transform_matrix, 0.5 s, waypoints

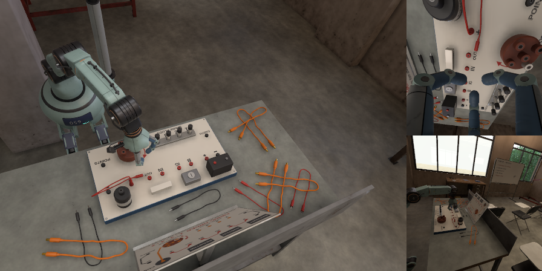R 581 219 172, 3 13 -99, -94 35 2, 29, tips 0 -22 133, 19 11 132, -19 11 133. Base. Camera 1153 115 1047, -52 32 -79, 40 91 10
matrix: -0.346 -0.938 0.029 0.581 -0.929 0.347 0.127 0.219 -0.129 0.017 -0.992 0.172; gripper: 0.029; thumb: 0.000 -0.022 0.133; index: 0.019 0.011 0.132; middle: -0.019 0.011 0.133
base: 0.000 0.000 0.000

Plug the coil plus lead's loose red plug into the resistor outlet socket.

matrix: -0.180 -0.984 0.009 0.583 -0.984 0.180 0.006 0.190 -0.008 -0.008 -1.000 0.168; gripper: 0.028; index: 0.020 0.011 0.132; middle: -0.020 0.011 0.133
